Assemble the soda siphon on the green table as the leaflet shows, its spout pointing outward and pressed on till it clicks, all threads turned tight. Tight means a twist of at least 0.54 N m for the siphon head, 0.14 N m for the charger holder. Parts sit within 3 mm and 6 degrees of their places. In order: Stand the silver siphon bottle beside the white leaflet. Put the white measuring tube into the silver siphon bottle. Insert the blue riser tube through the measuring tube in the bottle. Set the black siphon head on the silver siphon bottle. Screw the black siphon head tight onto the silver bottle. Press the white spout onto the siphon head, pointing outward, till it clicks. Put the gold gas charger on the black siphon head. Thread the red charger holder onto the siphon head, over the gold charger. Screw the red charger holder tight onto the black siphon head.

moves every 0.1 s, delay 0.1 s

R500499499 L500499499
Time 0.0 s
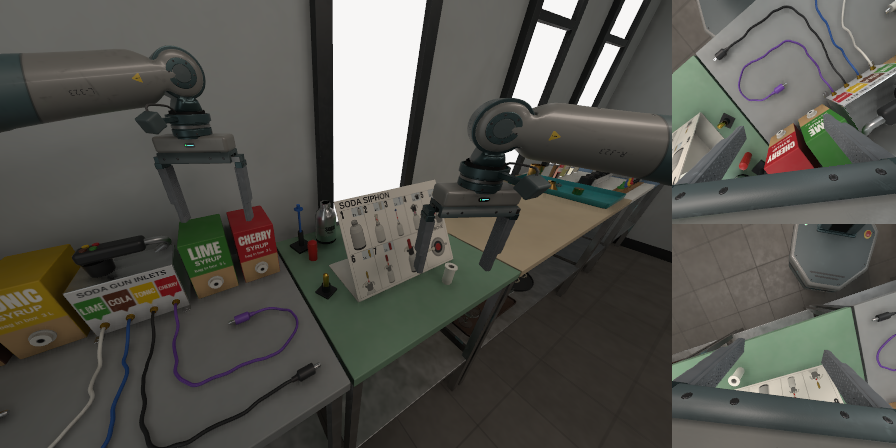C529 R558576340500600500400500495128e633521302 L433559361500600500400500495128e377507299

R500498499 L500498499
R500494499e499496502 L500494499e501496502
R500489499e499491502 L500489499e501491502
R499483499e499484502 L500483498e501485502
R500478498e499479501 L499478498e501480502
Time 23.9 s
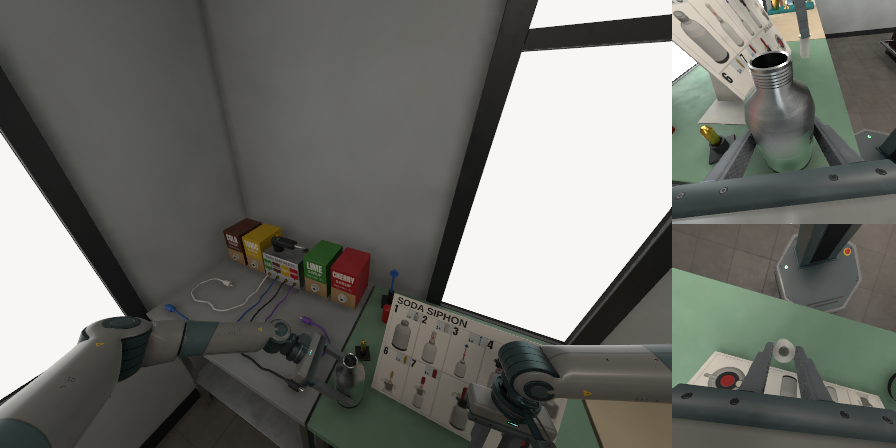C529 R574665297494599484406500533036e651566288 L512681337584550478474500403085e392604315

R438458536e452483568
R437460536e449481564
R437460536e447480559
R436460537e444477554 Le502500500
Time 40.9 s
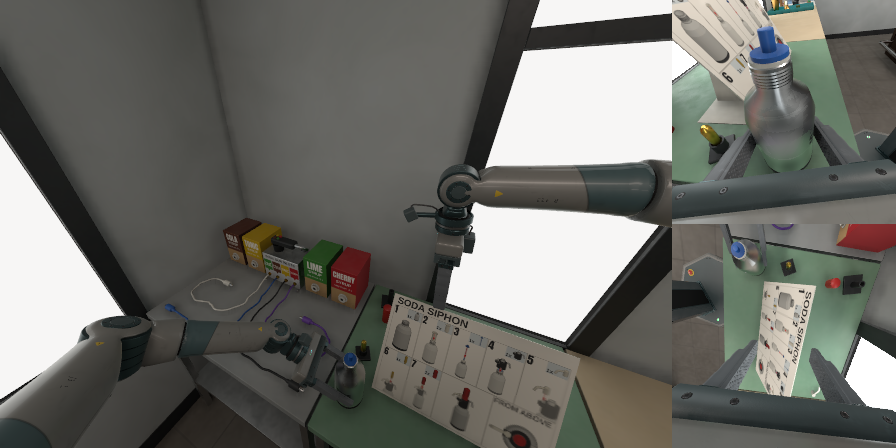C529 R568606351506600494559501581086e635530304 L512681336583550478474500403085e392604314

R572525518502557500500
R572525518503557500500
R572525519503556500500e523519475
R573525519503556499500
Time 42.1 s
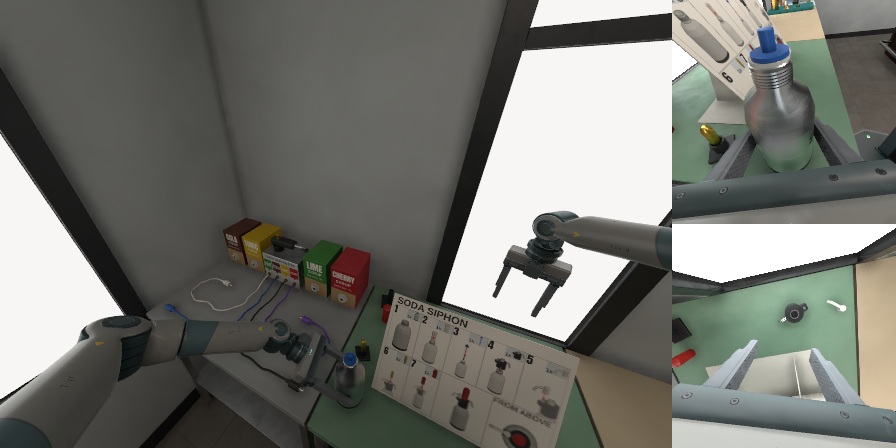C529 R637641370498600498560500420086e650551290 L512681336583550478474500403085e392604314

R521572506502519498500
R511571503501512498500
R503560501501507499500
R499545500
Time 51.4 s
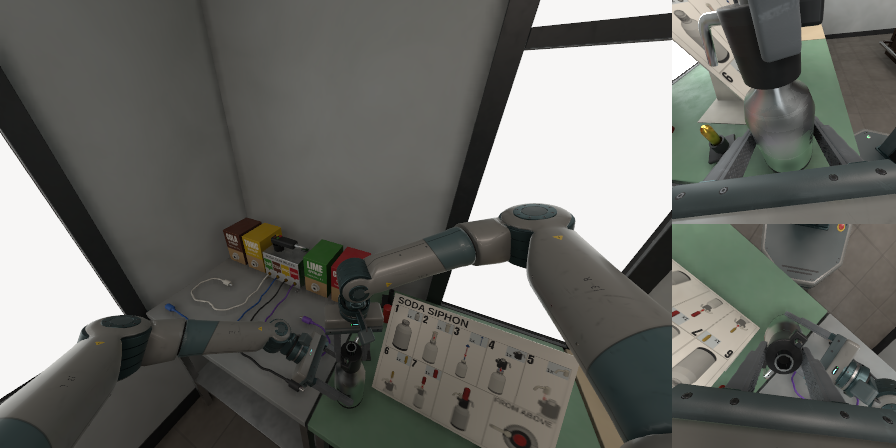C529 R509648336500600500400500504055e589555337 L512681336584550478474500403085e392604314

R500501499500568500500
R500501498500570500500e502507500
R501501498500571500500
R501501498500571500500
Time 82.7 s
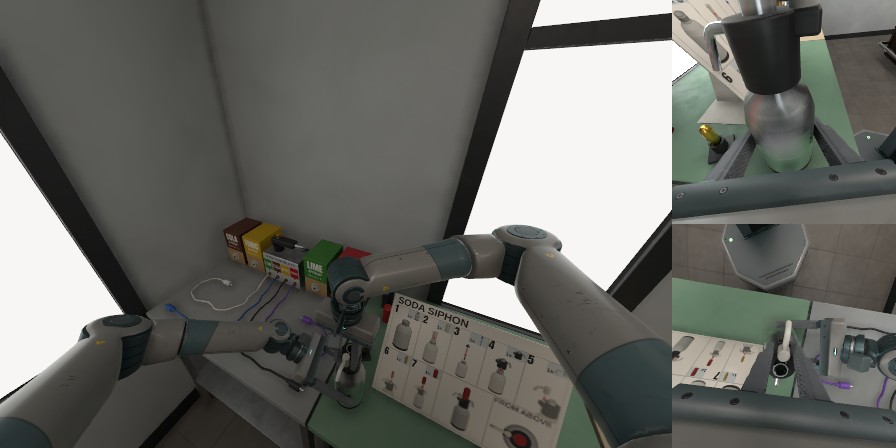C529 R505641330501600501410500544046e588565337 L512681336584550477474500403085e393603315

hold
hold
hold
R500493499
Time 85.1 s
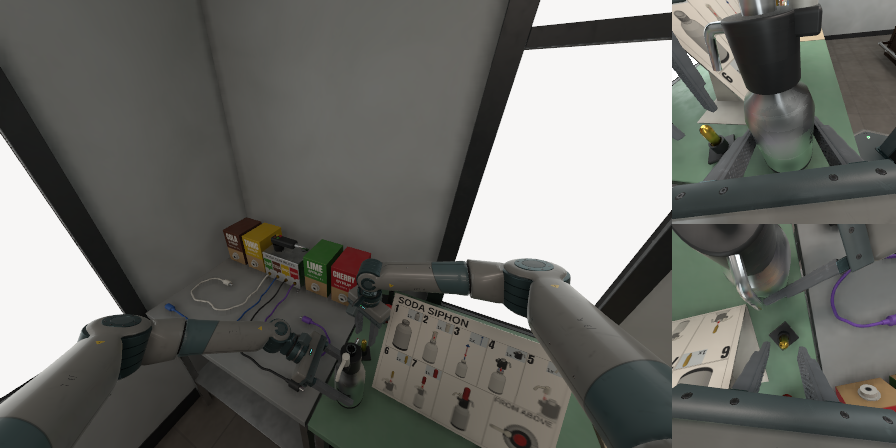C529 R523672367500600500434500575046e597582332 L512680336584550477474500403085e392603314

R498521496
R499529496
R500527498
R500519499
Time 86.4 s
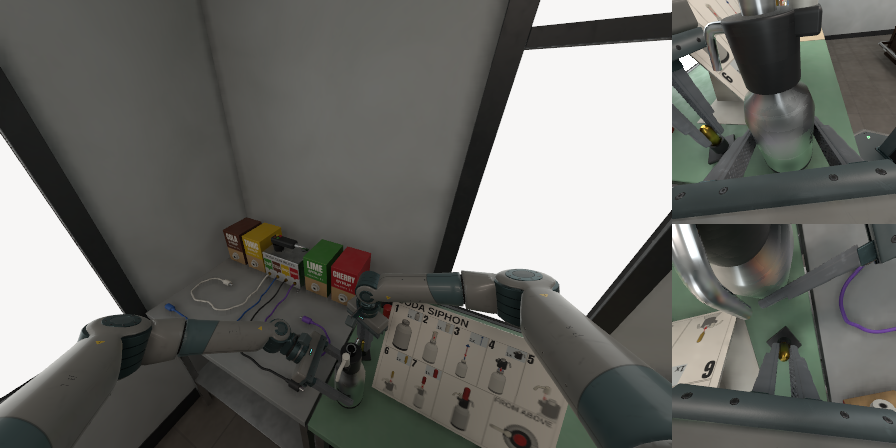C529 R522683366500600500434500575017e595588331 L512680336584550477474500403085e392603314

R500486499500500500493
R500474499501500500504
R500464499
R500451498500500500500
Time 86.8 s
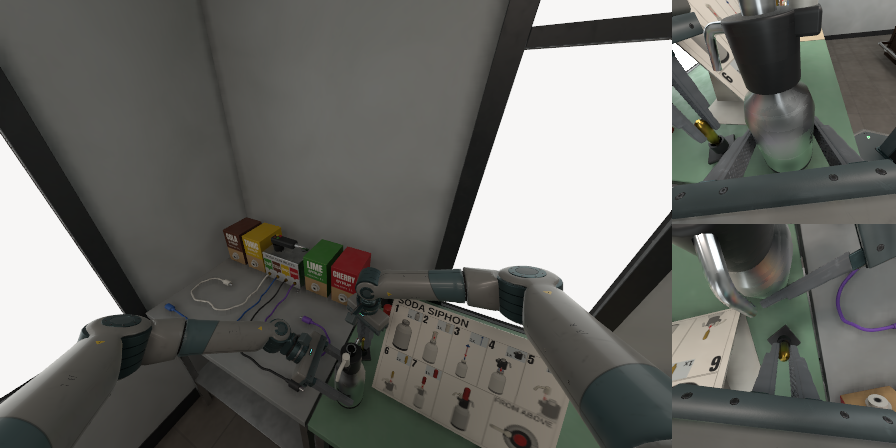C529 R522678366500600500434500575017e596586331 L512680336584550477474500403085e392603314

R500439497
R499429495
R496425491
R493425485e502459504
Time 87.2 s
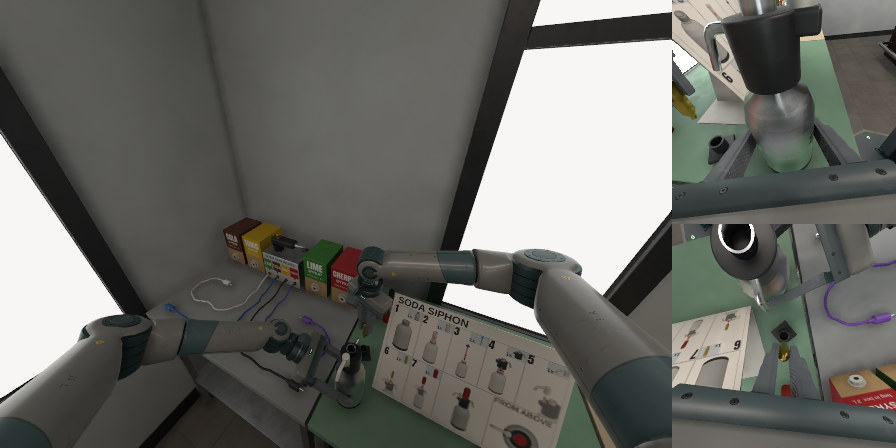C529 R522655365500600500434500575017e600573333 L512681336584550477474500403085e392603314

R490427477e499459504
R486433467e497461504
R481442456499500500500
R477454447
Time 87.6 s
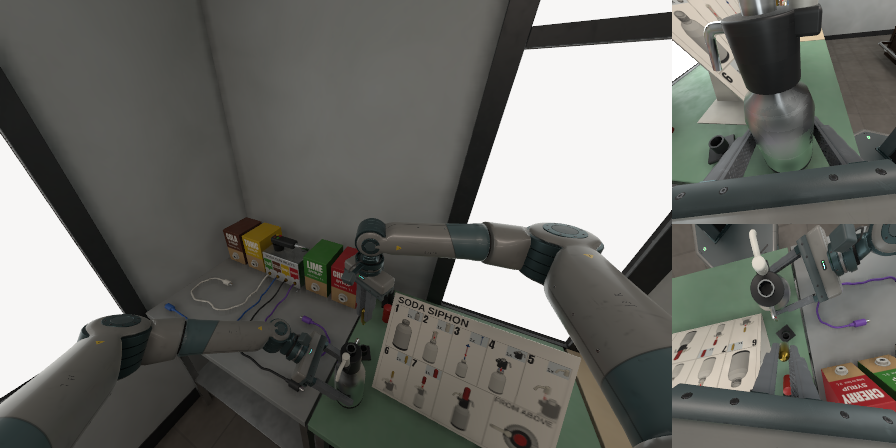C529 R517632356500600500434500575017e600559334 L512680336584550477474500403085e392603315

R474466442
R476483447
R482500462
R490509477
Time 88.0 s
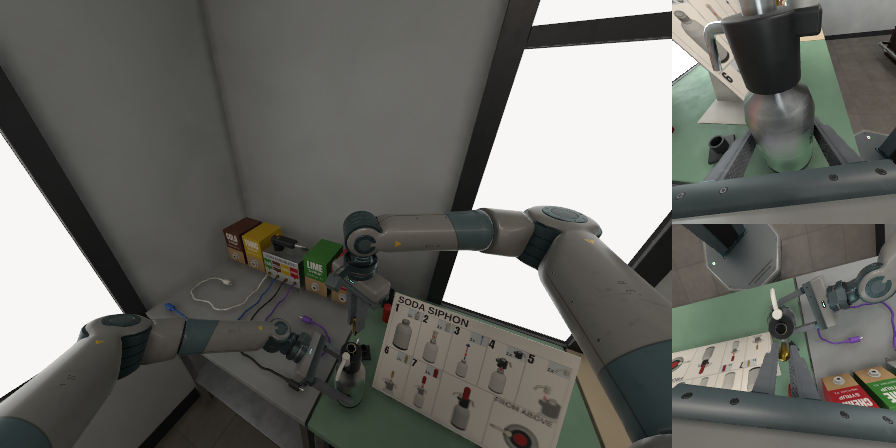C529 R510624339500600500434500575017e595555336 L512680336584550477474500403085e393603315

hold
R499504495
R500501498
hold
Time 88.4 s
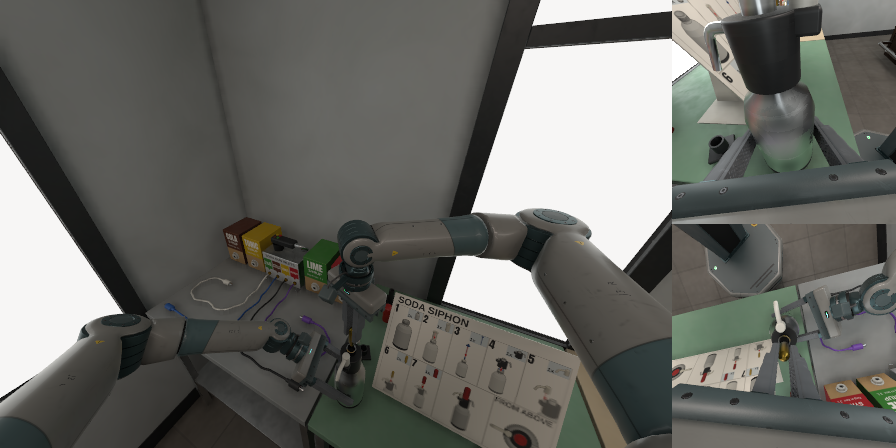C529 R509626337500600499434500575017e594556336 L512680336584550477474500403085e392603315

hold
R500506499
R499513498
R499518498
R500518498
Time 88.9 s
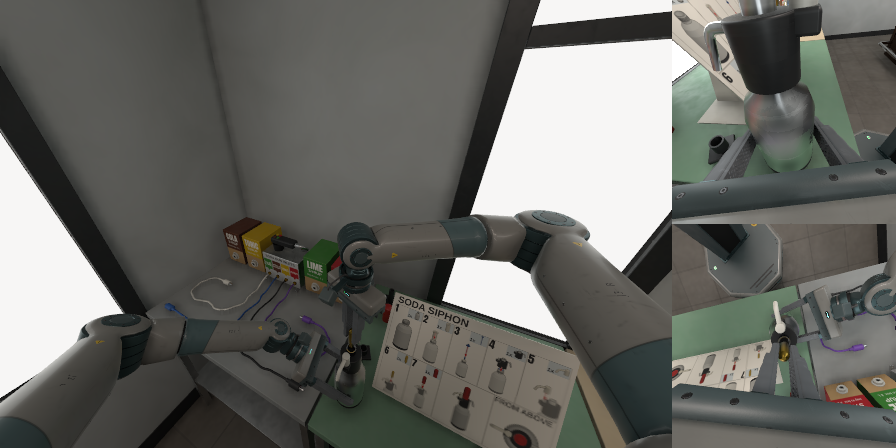C529 R509629337500600499434500575017e593559336 L512680336584550477474500403085e392603315

R501512498
R501506499
R500501499
hold
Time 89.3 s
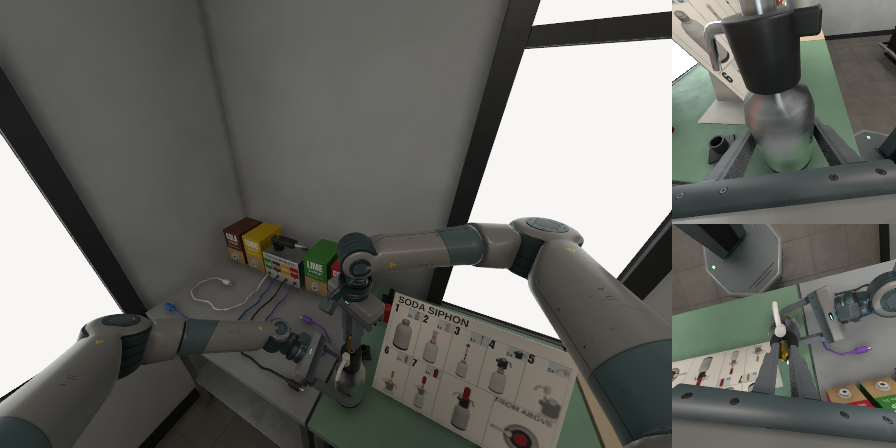C529 R509633336500600499434500575017e593561336 L512680336584550477474500403085e392603315

hold
R500499499500500500540
R500499499500500500540
R500499499500500500540
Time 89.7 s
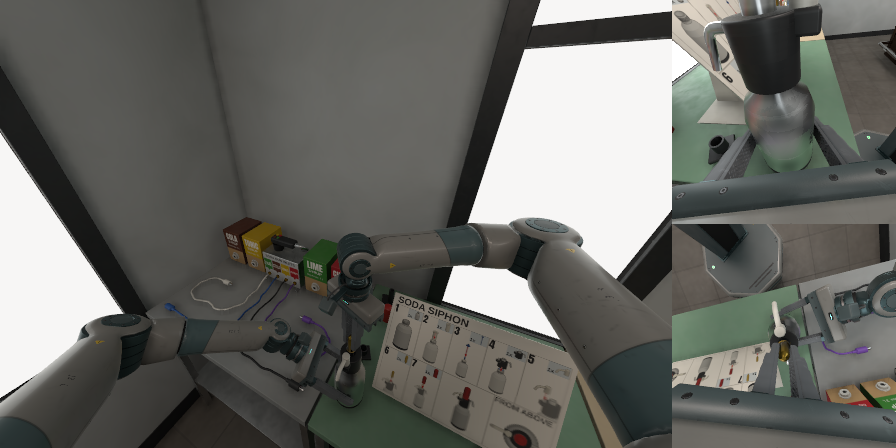C529 R509633337500600499434500575047e593561336 L512680336584550477474500403085e392603315

R500499499500500500511
hold
hold
hold
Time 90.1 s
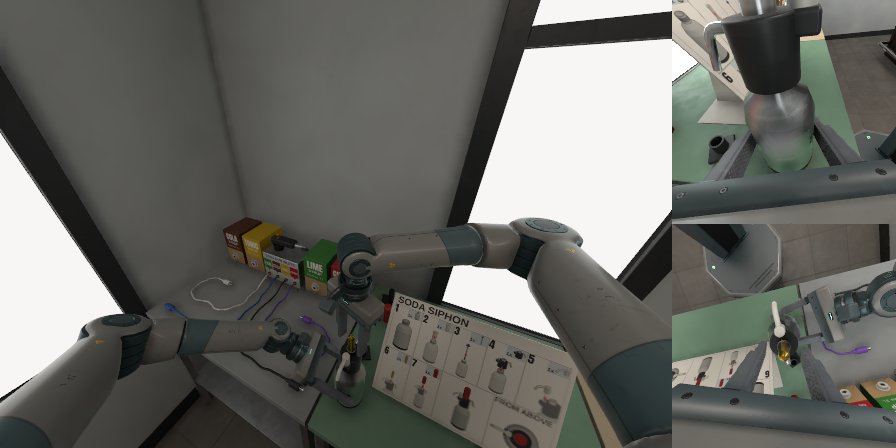C529 R508633337500600499434501575058e593561336 L512680336584550477474500403085e392603315

hold
R501493498
R501483498
R504470505
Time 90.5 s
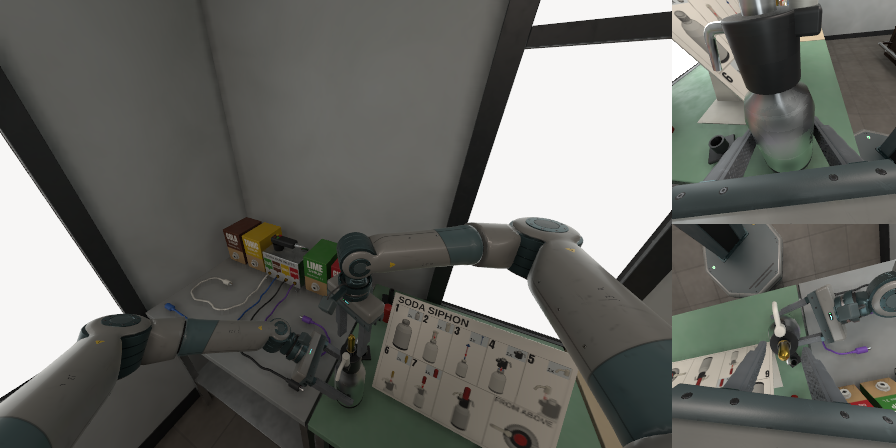C529 R509631336500600499434501575058e593560336 L512680336584550477474500403085e392603314

R511460517500499500500
R522460533500495500500e519475492
R532467548500491500500
R540477559500485500500
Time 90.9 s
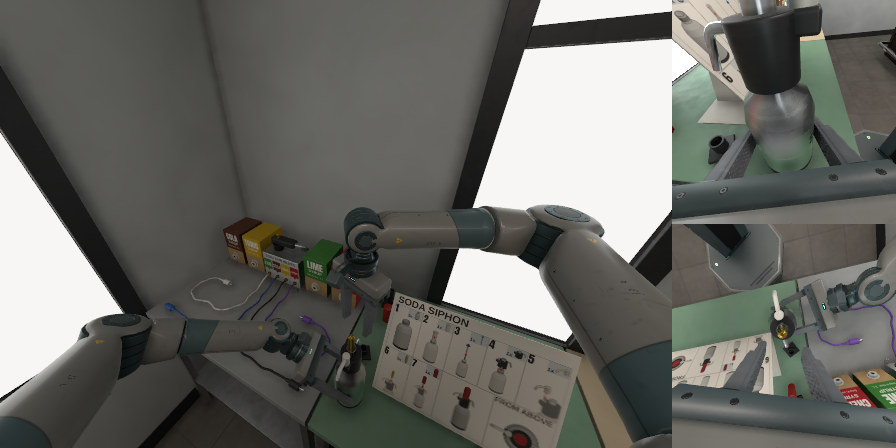C529 R514619346500600499431500572058e599552334 L512680336584550477474500403085e393603315

R543484565500479500500
R544488567501474500500
R544492567501471500500
R544498567501469500500
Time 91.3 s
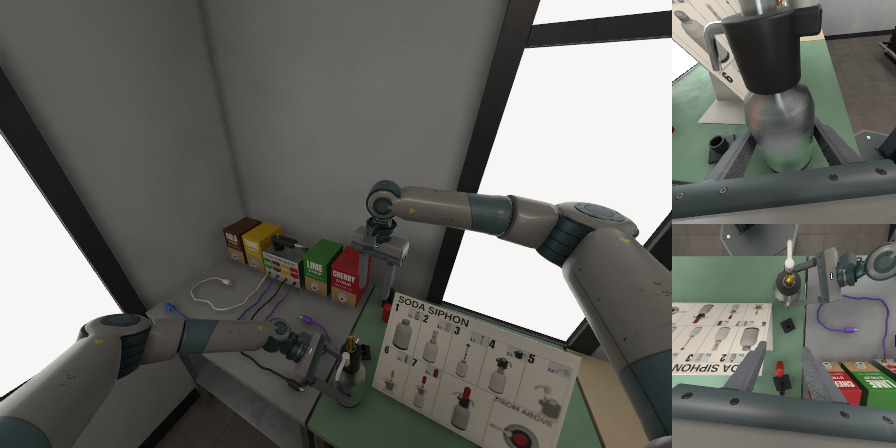C529 R528615368499600499414500551058e605551331 L512680336584550477474500403085e392603314

R544505567501469500500e499505501
R543517564502469499500
R540532560502469499500
R533549549502469499500
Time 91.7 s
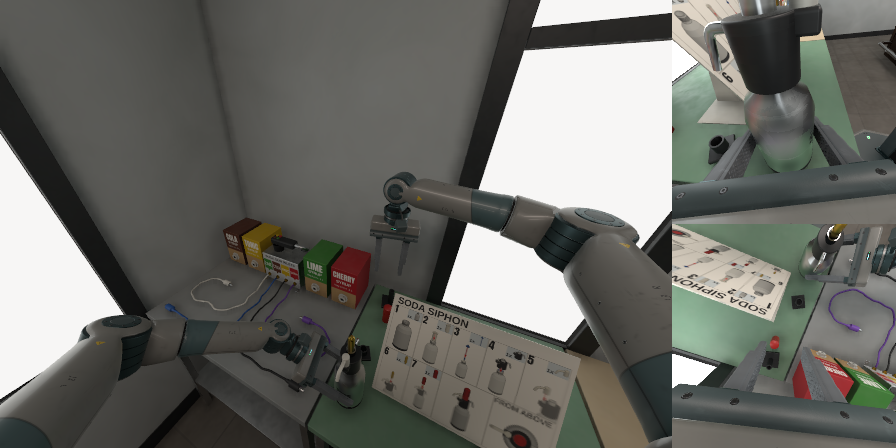C529 R542620390499600498402500518058e604555331 L512681336584550477474500403085e392604314

R524563538502469499500
R516573524502470499500
R509579512501472500500
R503581504501477500500
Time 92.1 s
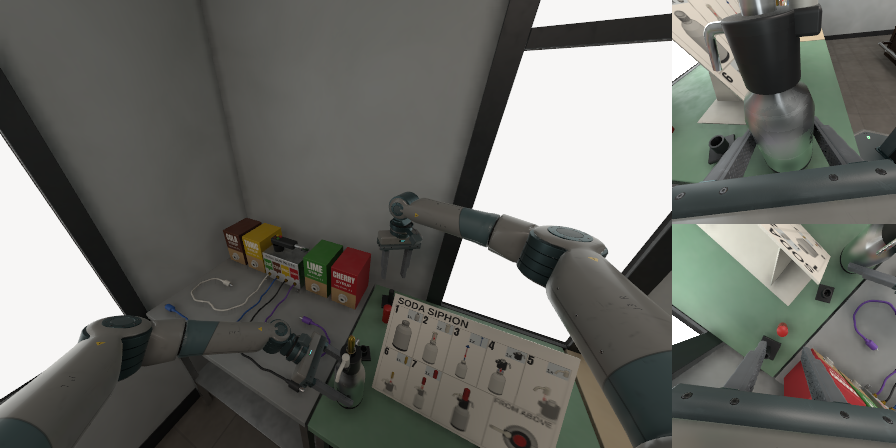C529 R549642400500600499401499484058e601567333 L512681336584550477474500403085e392604314

R500580500501483500500
R499571499502489499500
R500556498
R499536498501498500500
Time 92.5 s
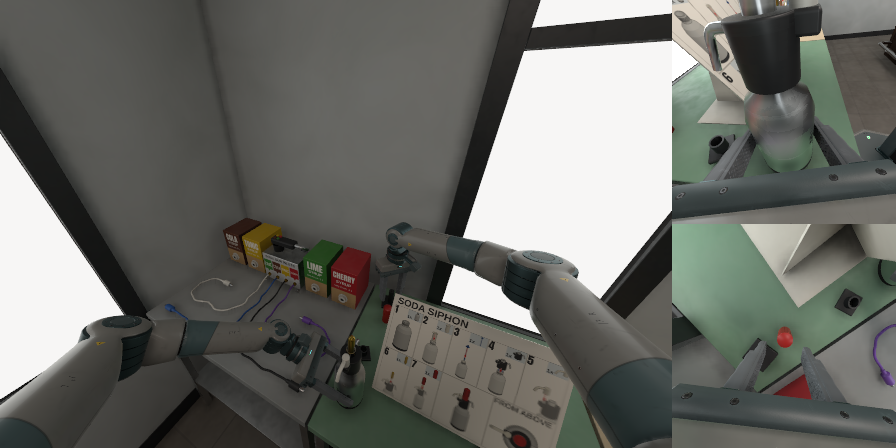C529 R549667401500600499405500468058e597580332 L512681336584550477474500403085e392604314

R500518498
hold
R500501499
hold
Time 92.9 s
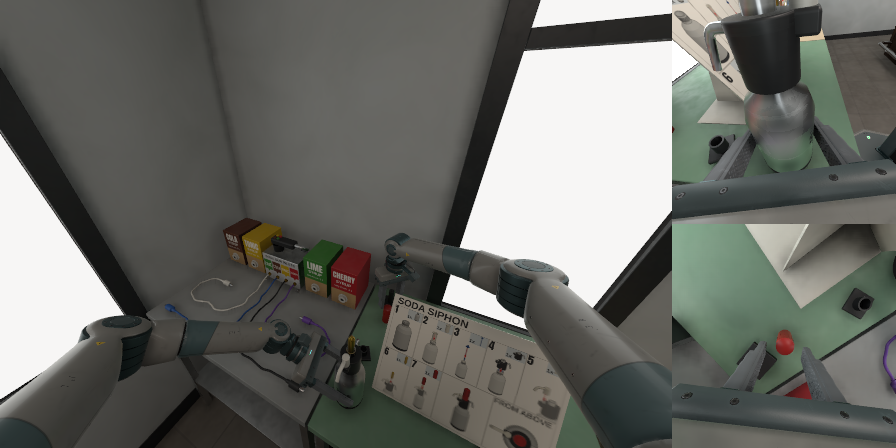C529 R549672401500600499405500468058e596582332 L512681336584550477474500403085e392604314

hold
R499506498
R499514498
R499523497
R499528497
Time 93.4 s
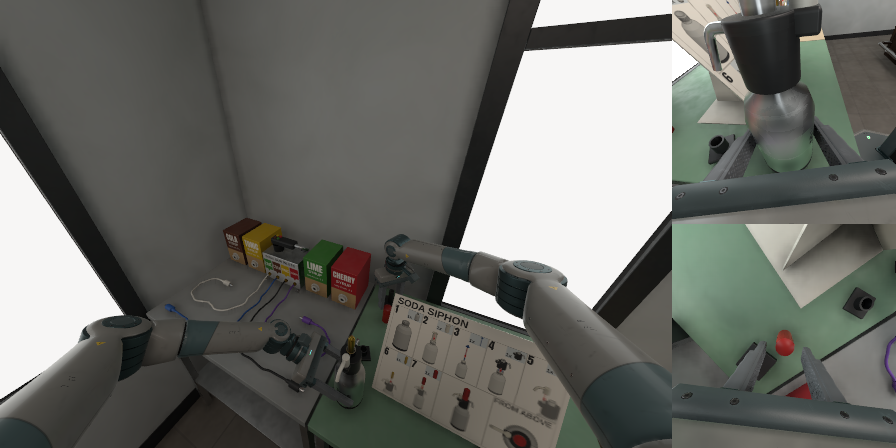C529 R549675401500600500405500468058e595585332 L512681336584550477474500403085e393604314

R500527497
R500521498
R500513498
R500505499
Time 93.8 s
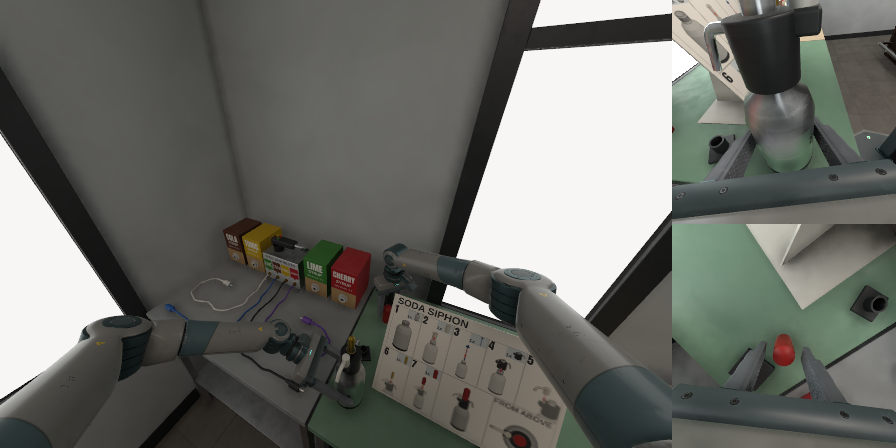C529 R549683400500600499405499468058e593589331 L512681336584550477474500403085e393604314

hold
hold
hold
R500499499501500500471
hold
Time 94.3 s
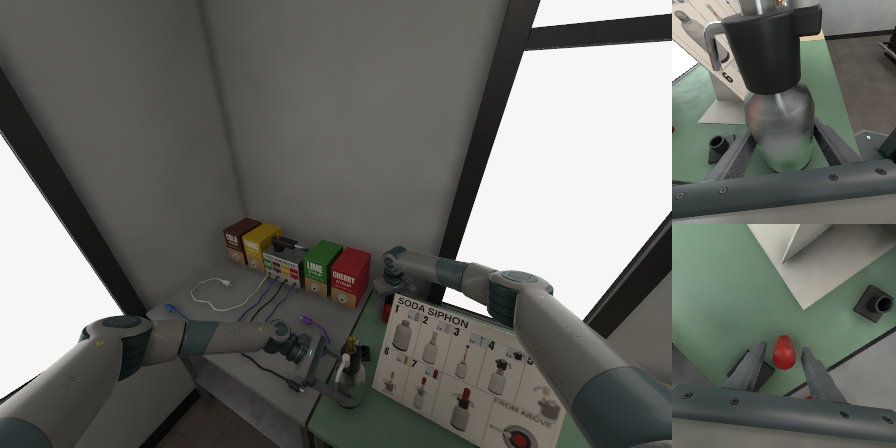C529 R549684400500600499405500468058e592589332 L512681336584550477474500403085e393604314

hold
hold
R500492498
R500482498500500500496
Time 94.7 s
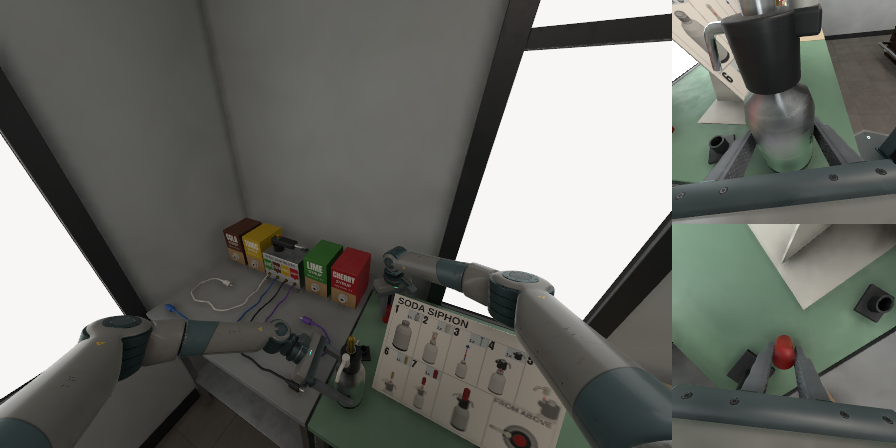C529 R549684400500600500405500468032e593589331 L512681336584550477474500403085e393604314

R498463496500498500500
R495444492500497500500
R491430485499493500500
R487423478499490500500
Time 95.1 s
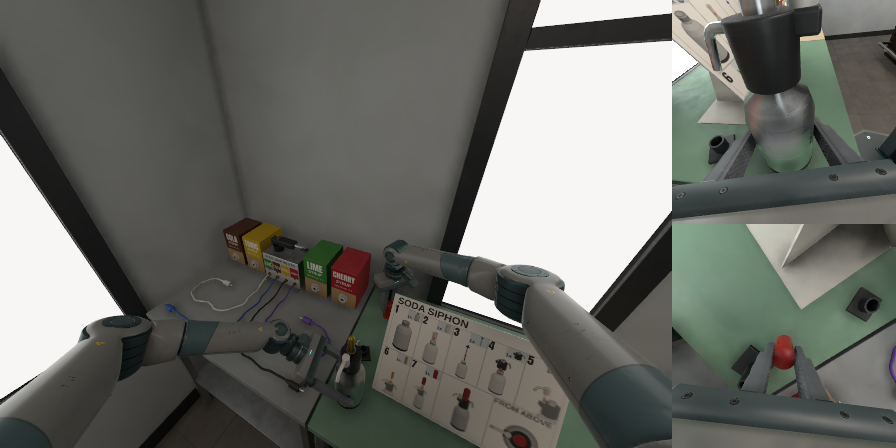C529 R548672399500600501406500466032e598581331 L512681336584550477474500403085e392604314

R483423471499486500500
R479424466499482500500
R476427461499479500500e508461501
R474429457499477500500
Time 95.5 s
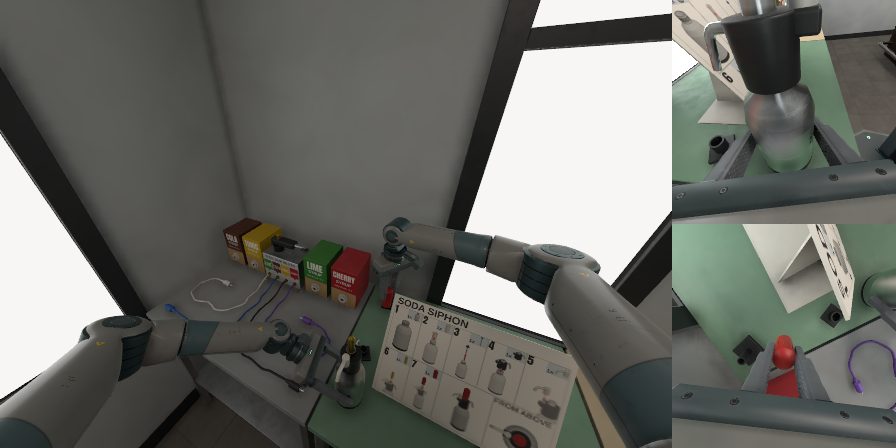C529 R542647390500600501413500451032e605568331 L512681336584550477474500403085e392604314

R472432454499477500500
R470433452499476500500
R469435450499476500500
R469435450499476500500
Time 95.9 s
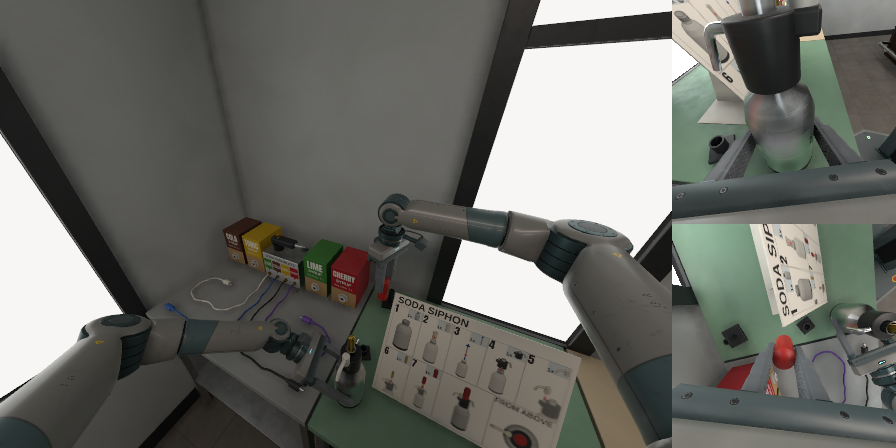C529 R533624376500600501429500430032e606555330 L512680336584550477474500403085e392603314

R469436450498477500500
R469436450498477500500
R467438448499477500500e480464504
R466442445499477500500e476463504
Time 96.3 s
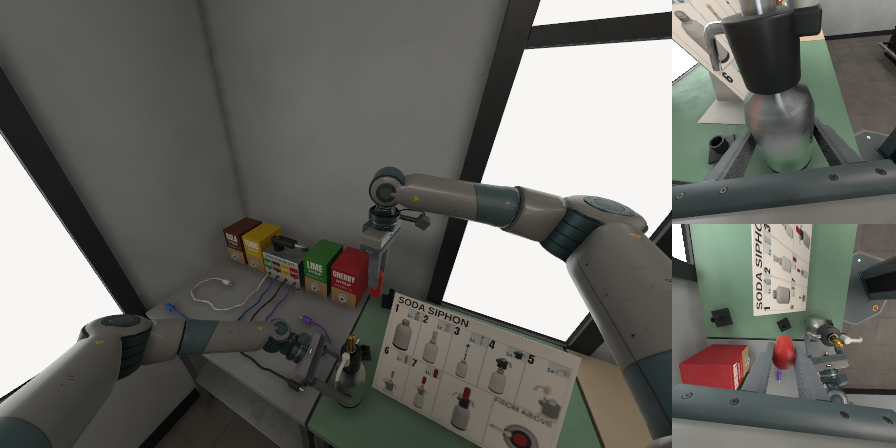C529 R523603360500600500450500413032e602544331 L512680336584550477474500403085e392603314

R465460443499478500500
R465489444499480500500
R471522453499484500500
R481550469499489500500
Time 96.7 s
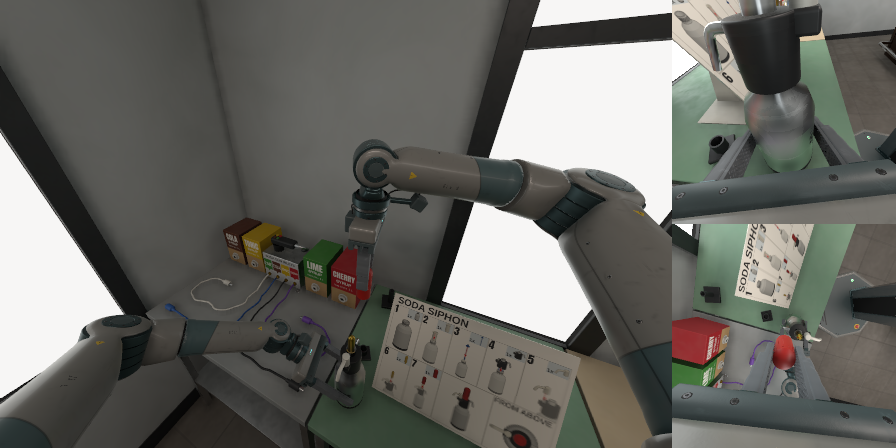C529 R512592342500600501472501404032e594538334 L512681336584550478474500403085e393603315

R490560483499493500500e492538509
R497555493e499533505
R499538496e499524503
R500520497e501513501
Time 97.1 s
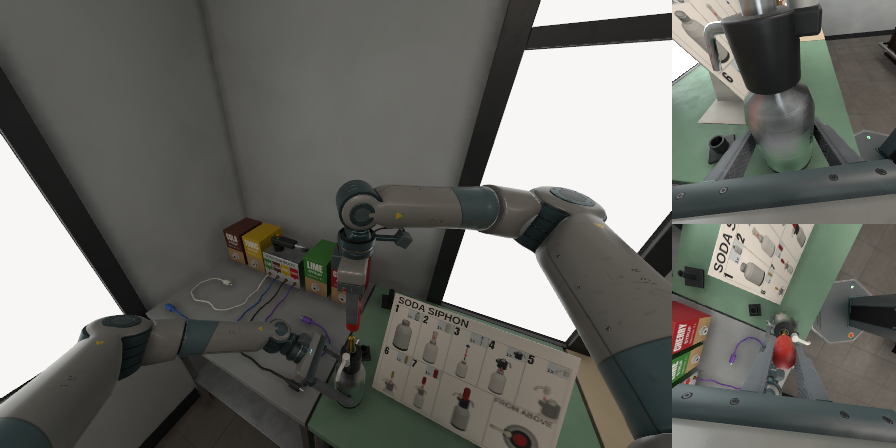C529 R508610336501600499480499402032e593548335 L512680336584550477474500403085e392603314

hold
hold
hold
hold
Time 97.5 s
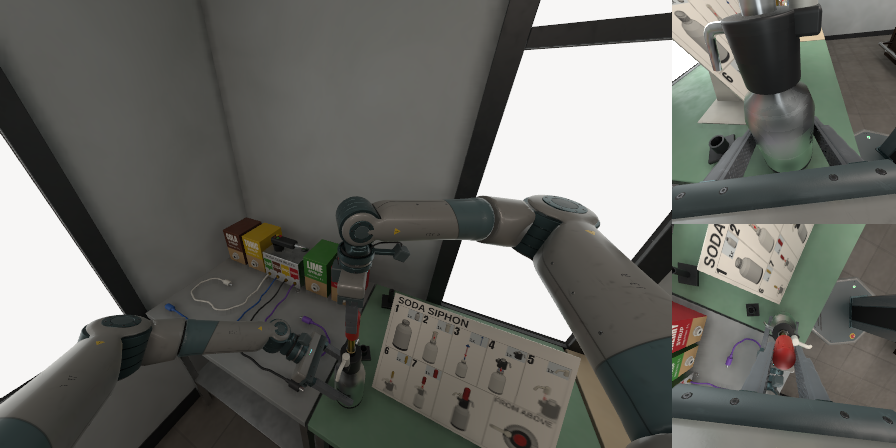C529 R508614336500600500480500402032e593550336 L512681336584550477474500403085e393603314

R500505500
R500512500
R500520499
R500525499
R500530498
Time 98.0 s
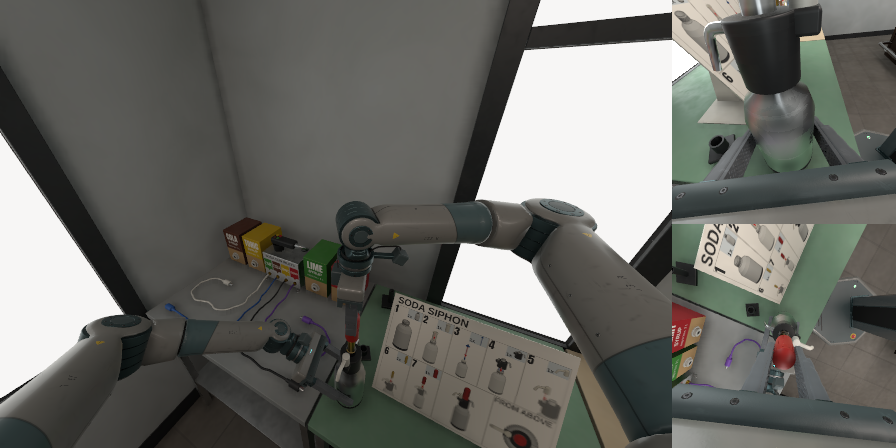C529 R508618337500600499480500402032e593553336 L512681336584550477474500403085e393603314

R500533498
R500530498
R500524499
R500514499
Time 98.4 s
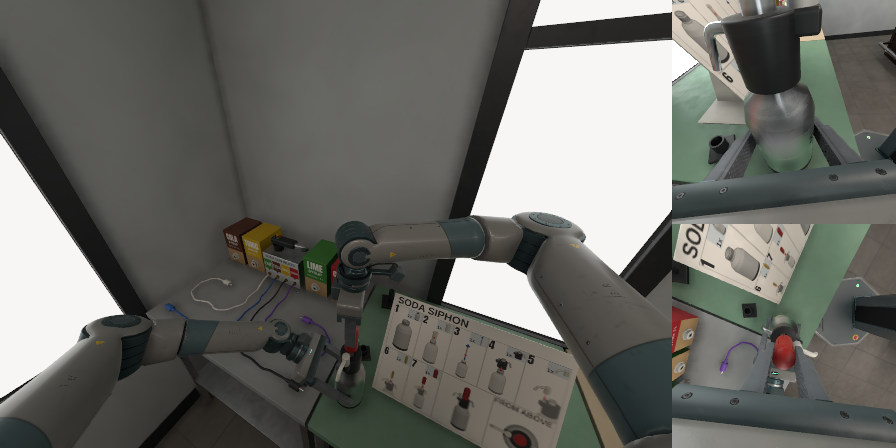C529 R508629336500600499480499402032e593560336 L512681336584550477474500403085e392603314

R500506499
hold
hold
hold
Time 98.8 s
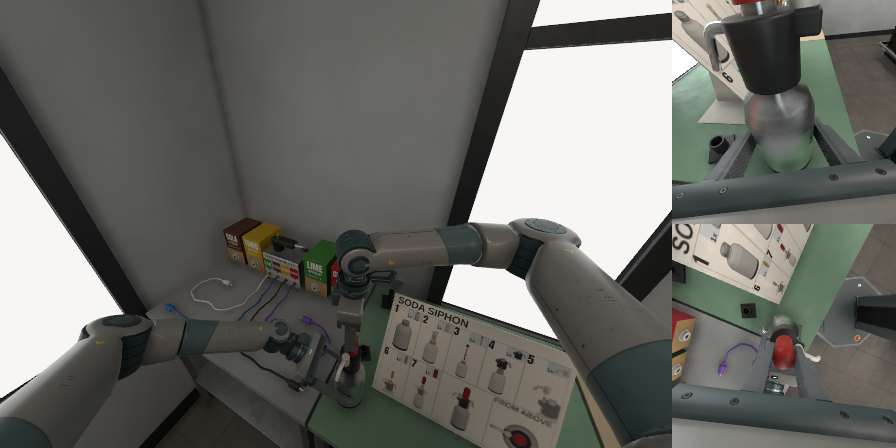C529 R508631337500600500480500402032e593561336 L512681336584550477474500403085e392603315

R500500499501522500500
R500500499501545500500
R500500499501563500500e501502500
R500500499500569501500
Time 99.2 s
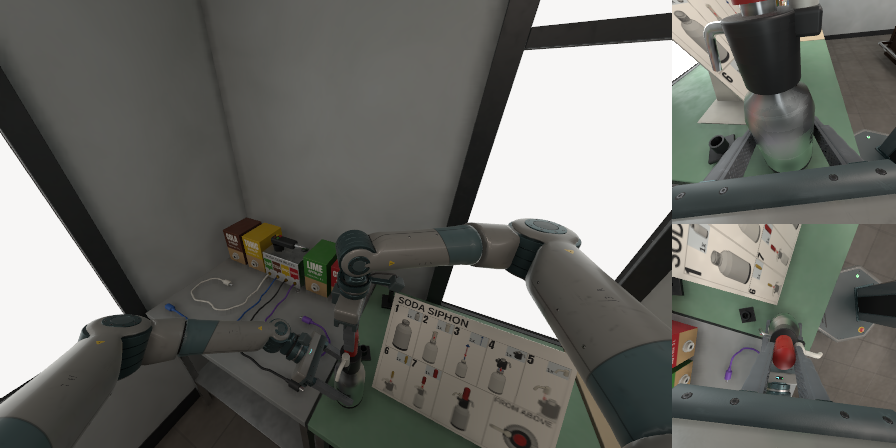C529 R508631337500600500453500412032e593562336 L512681336584550477474500403085e393603315

R500500499500571501500
R500500499500572500500
R500500499500572500500
R500500499500572500500e500503500
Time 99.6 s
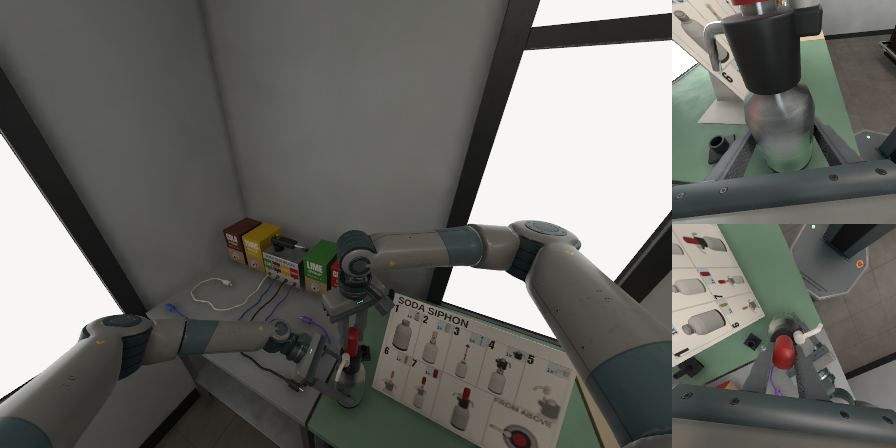C529 R508631337500600500404500473032e593563336 L512681336584550477474500403085e393603314

R500500499500572500500
R501500499500572500500
R501500499500572500500
R501500499500572500500
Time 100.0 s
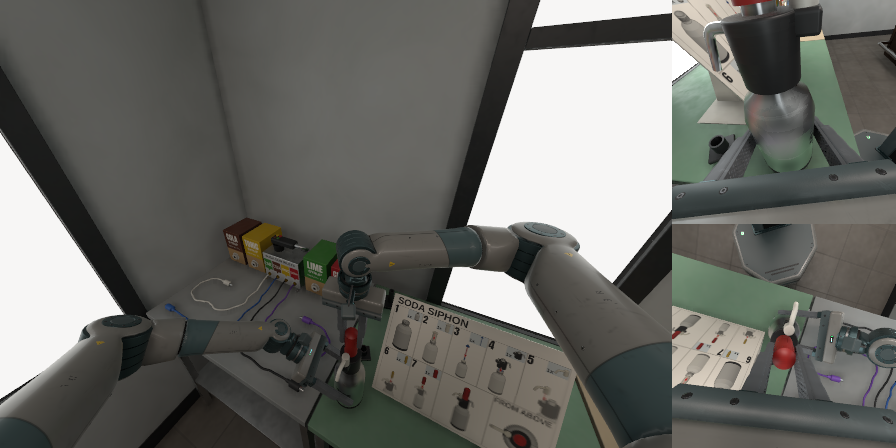C529 R508632337500600500415500552032e593564336 L512681336584550477474500403085e393603315

R500500499500572500500e500502500
R500500498500572500500
R500500498500571500500
R500500498500571500500
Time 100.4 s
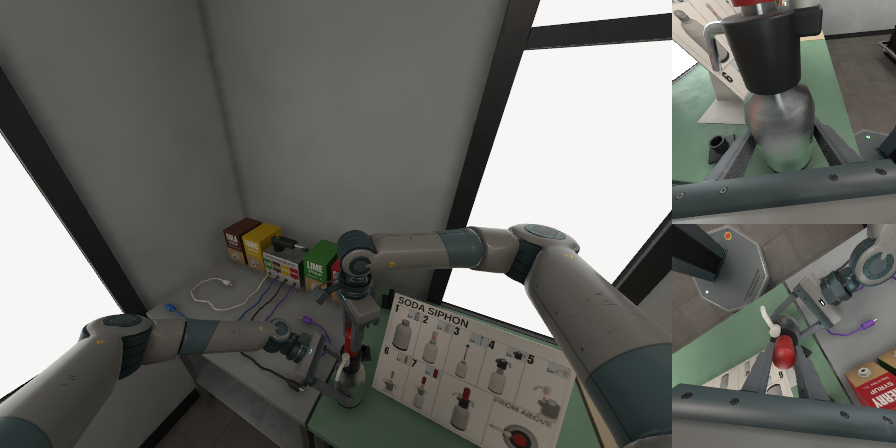C529 R509631337500600500480500598032e593564336 L512681336584550477474500403085e393603315

R500500498500572500500
R500500498500572500500
R500500498500572500500
R500500498500572500500e499502500
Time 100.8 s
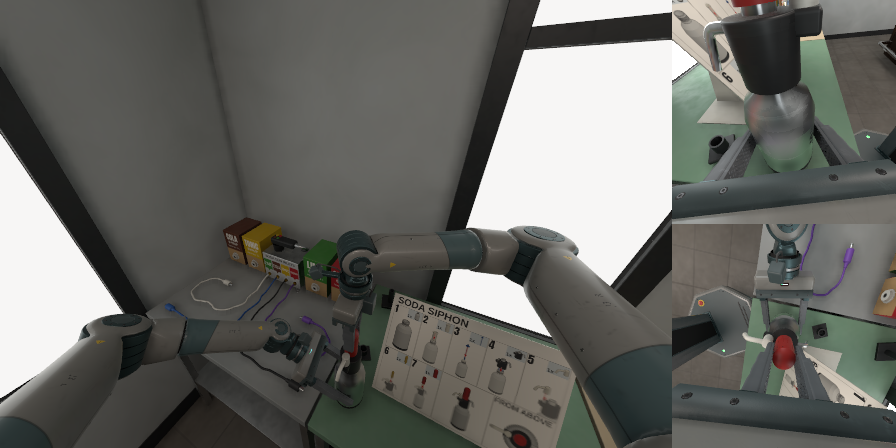C529 R509632337500600500557500582032e593566336 L512681336584550477474500403085e393603315

R500500498500572500500
R500500498500571500500
R499500498500571500500
R499500498500571500500
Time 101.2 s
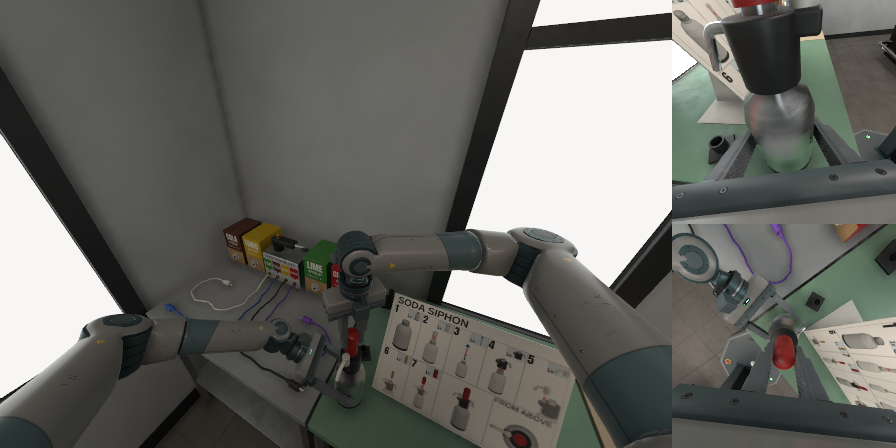C529 R509632336500600500599500514032e593567336 L512681336584550477474500403085e393603315

R499500498500572500500
R500500499500572500500
R500500499500572500500e499503500
R500500499500568501500
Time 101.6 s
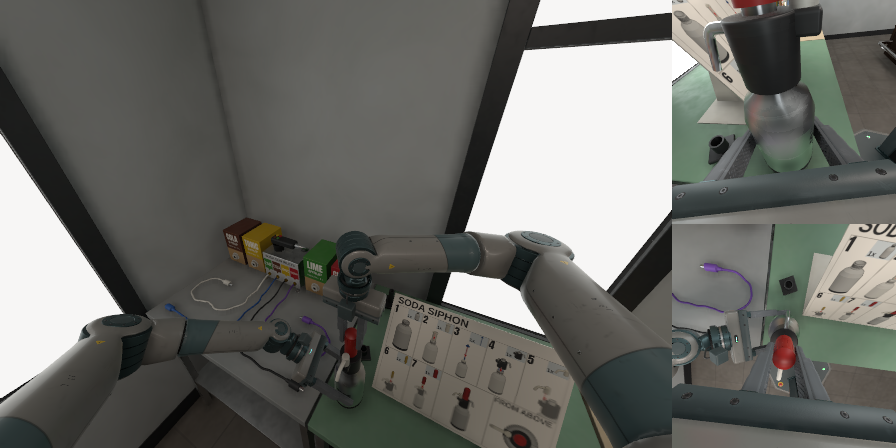C529 R508632336500600500578500437032e593569336 L512681336584550477474500403085e393603315

R500500499500549500500
hold
R499500498500510500500
hold
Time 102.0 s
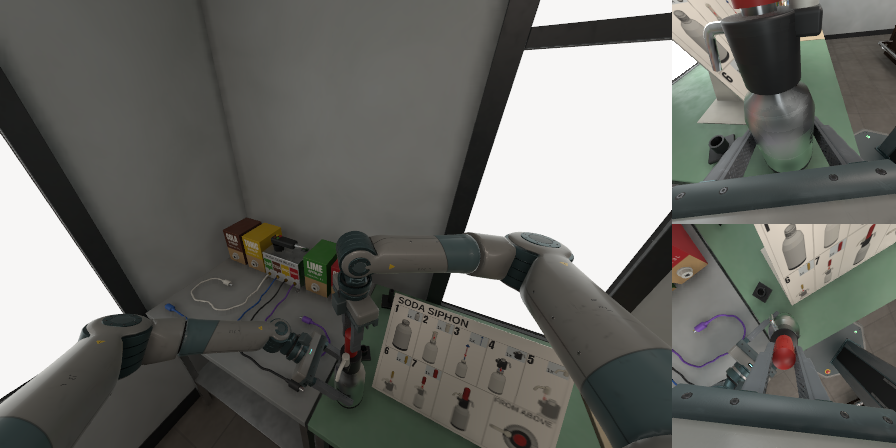C529 R508632337500600500536500407032e593569336 L512681336584550477474500403085e393603315

hold
hold
R500499499
hold
hold
